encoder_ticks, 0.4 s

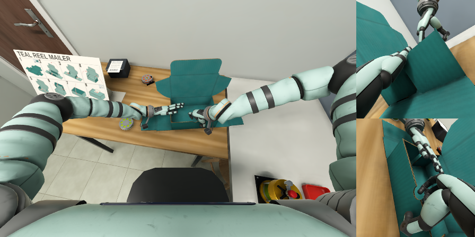R joints 89 54 -112 121 41 -43 88, 404 -94 46, -6 -4 -100, 72 69 -7, 28, tips 14 13 91, 13 70 93, 5 37 62. L joints 70 42 -106 79 32 41 31, 461 25 11, -4 -64 -76, -35 73 -59, 24, tips 45 -88 61, 22 -121 81, 4 -130 85. Torso joints 249. Base. Head 0 53. Camera 122 0 579, 50 0 -87, 0 -100 0
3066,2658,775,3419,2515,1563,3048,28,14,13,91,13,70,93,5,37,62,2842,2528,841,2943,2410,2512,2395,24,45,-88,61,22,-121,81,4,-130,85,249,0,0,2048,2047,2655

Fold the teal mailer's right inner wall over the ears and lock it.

3210,2797,664,3441,2565,1809,2765,26,13,13,91,13,65,92,5,37,62,2822,2509,840,2912,2402,2527,2386,29,52,-82,67,22,-121,81,1,-128,88,249,0,0,2048,2047,2655
